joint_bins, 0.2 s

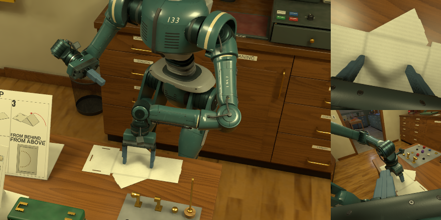R joints 23 22 -9 118 -87 85 -46, 397 -59 254, 2 95 -30, 100 1 9, 0. L joints 47 34 -67 105 -138 94 85, 454 152 16, 22 10 -97, 42 -91 0, 90. Torso joints 426. Base. Camera 1415 916 1202, -66 -44 -61, -58 82 3

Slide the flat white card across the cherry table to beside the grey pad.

135 120 102 110 100 123 124 0 133 128 132 135 133 137 130 116 128 128 128 128
